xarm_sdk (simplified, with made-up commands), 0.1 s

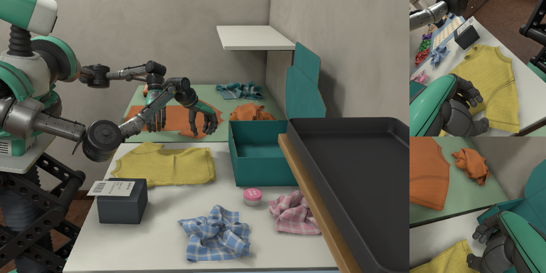R 595 132 887, 0 0 -100, 80 60 0, 28, tips 15 26 124, 21 68 125, 4 69 125, -13 69 122, -28 71 109. L 413 185 885, 0 -1 -100, -1 100 -1, 28, tips 15 -25 124, 21 -68 125, 4 -68 125, -13 -69 122, -28 -71 109. Base. Camera 582 -1148 1418, 2 92 -40, 100 -2 0
right.set_servo_cartesian([594.7, 132.2, 887.2, -179.9, -0.3, 127.1])
right.set_gripper_position(244)
right.move_thumb(15.3, 25.9, 124.0)
right.move_index(20.9, 68.3, 125.4)
right.move_middle(3.9, 68.6, 125.0)
right.move_ring(-12.6, 69.0, 121.6)
right.move_little(-27.7, 70.8, 109.4)
left.set_servo_cartesian([413.5, 185.4, 885.1, -179.5, 0.2, -179.7])
left.set_gripper_position(247)
left.move_thumb(15.0, -25.3, 123.8)
left.move_index(21.0, -68.4, 125.1)
left.move_middle(4.2, -68.0, 125.1)
left.move_ring(-12.7, -68.8, 121.6)
left.move_little(-27.8, -70.7, 109.4)
base.move(0.0, 0.0, 0.0)

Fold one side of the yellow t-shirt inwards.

right.set_servo_cartesian([596.9, 138.7, 877.7, -179.9, -0.3, 119.1])
right.set_gripper_position(246)
right.move_thumb(15.4, 25.7, 124.1)
right.move_index(20.9, 68.5, 125.4)
right.move_middle(3.9, 68.9, 125.2)
right.move_ring(-12.6, 68.9, 121.6)
right.move_little(-27.7, 71.3, 109.4)
left.set_servo_cartesian([411.9, 184.1, 875.7, -179.6, 0.2, -179.7])
left.move_thumb(15.1, -25.2, 123.8)
left.move_index(21.0, -68.5, 125.1)
left.move_middle(4.1, -67.9, 125.1)
left.move_ring(-12.7, -69.3, 121.7)
left.move_little(-27.7, -70.5, 109.4)
base.move(-0.1, 0.0, 0.0)
